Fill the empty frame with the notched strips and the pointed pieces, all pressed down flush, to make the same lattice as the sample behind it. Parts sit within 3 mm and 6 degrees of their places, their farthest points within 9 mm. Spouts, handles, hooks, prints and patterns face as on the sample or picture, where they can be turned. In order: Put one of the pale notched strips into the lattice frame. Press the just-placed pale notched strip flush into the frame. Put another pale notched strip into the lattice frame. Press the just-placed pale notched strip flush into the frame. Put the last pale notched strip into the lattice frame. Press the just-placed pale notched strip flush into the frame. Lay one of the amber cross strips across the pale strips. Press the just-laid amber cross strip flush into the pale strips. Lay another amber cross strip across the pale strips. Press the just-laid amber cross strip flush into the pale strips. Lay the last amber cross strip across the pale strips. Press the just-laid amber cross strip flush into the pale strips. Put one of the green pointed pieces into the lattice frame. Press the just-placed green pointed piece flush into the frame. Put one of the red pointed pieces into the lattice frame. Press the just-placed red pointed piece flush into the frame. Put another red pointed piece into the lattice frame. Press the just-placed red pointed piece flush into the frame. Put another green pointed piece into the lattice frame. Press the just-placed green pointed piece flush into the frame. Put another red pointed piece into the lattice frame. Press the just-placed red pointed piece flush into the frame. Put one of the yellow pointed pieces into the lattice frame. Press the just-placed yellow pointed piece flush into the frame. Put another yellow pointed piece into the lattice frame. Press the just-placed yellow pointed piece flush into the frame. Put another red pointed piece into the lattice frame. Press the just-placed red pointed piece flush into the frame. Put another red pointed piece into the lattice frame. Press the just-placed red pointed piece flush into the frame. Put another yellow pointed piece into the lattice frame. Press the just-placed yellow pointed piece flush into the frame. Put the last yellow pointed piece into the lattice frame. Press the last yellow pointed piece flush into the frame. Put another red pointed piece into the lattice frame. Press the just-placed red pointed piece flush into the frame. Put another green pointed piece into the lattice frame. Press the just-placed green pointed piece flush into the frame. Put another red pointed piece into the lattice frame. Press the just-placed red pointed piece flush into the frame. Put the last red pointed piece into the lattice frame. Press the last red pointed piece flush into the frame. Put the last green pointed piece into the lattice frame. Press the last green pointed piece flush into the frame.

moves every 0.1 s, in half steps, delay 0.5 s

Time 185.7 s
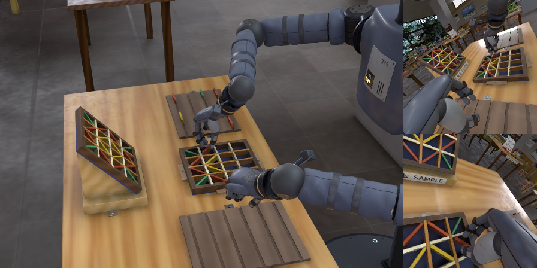C532 R500724591499600497418500557012t514532625i524559625m504559625r490541559l478540554e538667657 L522713510494594533571527435024t515473624i524434625m506434626r490460566l479461560e615677451

R500502500t500507499i500496500
R498502502t500506500i500496500m500495500
R498504502t500504500i500495500m500495500
R500506500t500504500i500495500m500495500
R502512500t500504500i500495500m500495500
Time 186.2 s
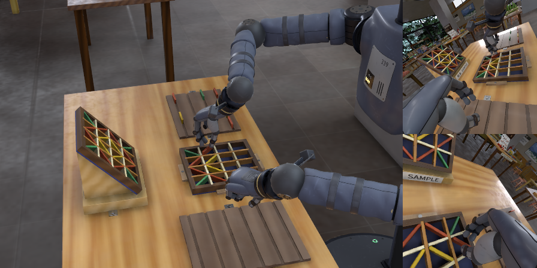C532 R500724591500600500420500560013t515532625i524560625m506560625r490540564l478540557e537666654 L522713511494594533571527435024t515473624i524434625m506434626r490460566l479461560e615677451

R500516500t501503499i500498499m500498499
R500518500t501509497i499496498m499496498r500500498l500501499
R500520500t501507497i499498499r500500497l500501498
R500518500t501507498
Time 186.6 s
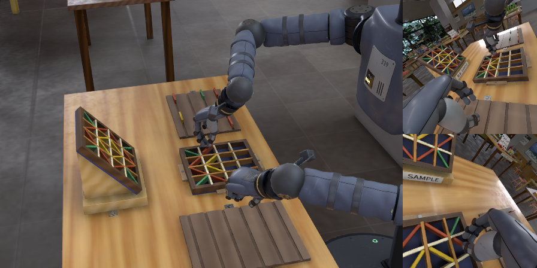C532 R500724591500600500420500560002t515539624i524556625m507555625r490540566l479539559e537667654 L522713510494594533571527435024t515473624i524434625m506434626r490460566l479461560e615677451

R500516500i499498499l500500498
hold
hold
Rr500501499
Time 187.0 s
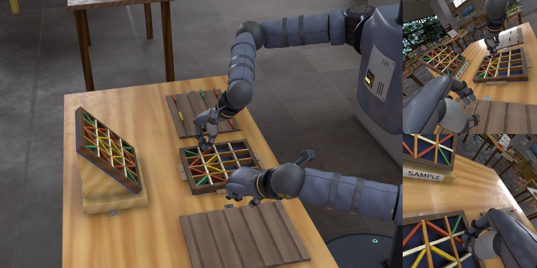C532 R500727591500600500420500560000t515542624i524552625m507552625r490540566l479539559e537668654 L522713510494594533571528435024t515473624i524434625m506434626r490460566l479461560e615677451

hold
hold
R500508502500500500500t501500499i500501500m500501499r500500501l501500501
R500498500t501491500i501509501m500509500r500500502l500500502
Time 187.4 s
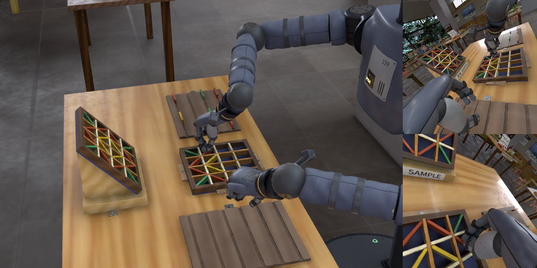C532 R500729591499600500420499560000t514543624i523552625m506552625r490540563l478540557e537669654 L522713510494594533571528435024t515473624i524434625m506434626r490460566l479461560e615677451

R498486500500498500500t500485501i501508500m500511500r500499503
R500474502500494500500t500484501i500512500m500512501r500500502l500500502
R510464519500486500500t500490501r500500502
R519462538500476500500t500496500r500500501e513470561
R523474554500470500500e523474582
R531490565500466500500e534482593
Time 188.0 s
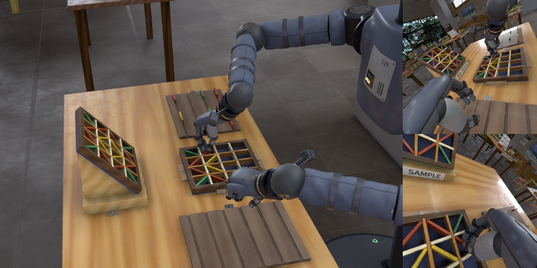C532 R500728591499600500420500560002t515539623i524556625m506556624r490541564l479539558e537669654 L522713510494594533571527435024t515473624i524434625m506434626r490460566l479461560e615677451

R532498569500466500500e544486598
R532498569500466500500
R534500569500466498500
R534498569500466498500
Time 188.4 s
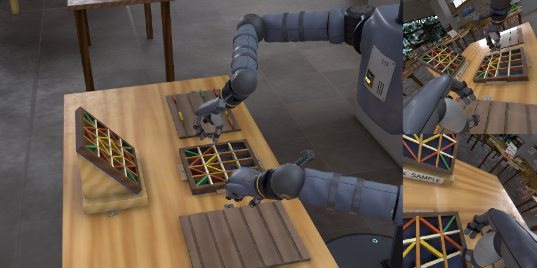C532 R502721596499600500412499548024t515527624i523566625m506566625r490541566l479539559e539665661 L522713510494594533571528435024t515473624i524434625m506434626r490460566l479461560e615677451

R534498569500466500500
R532500569500468500500
R531506565500470500500
R527510557500472500500
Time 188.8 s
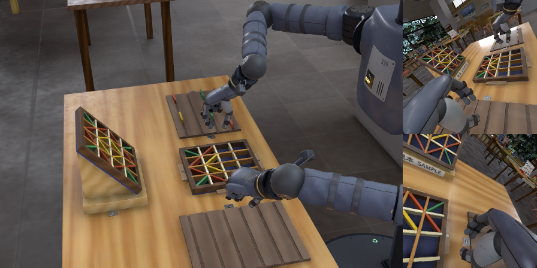C532 R510720612499600500403499523024t515527624i523566625m506566625r490541566l479539559e548662683 L522713510494594533571528435024t515473624i524434625m506434626r490460566l479461560e615677451

R517520536500482498500
R507526515500492498500
R500518504
hold
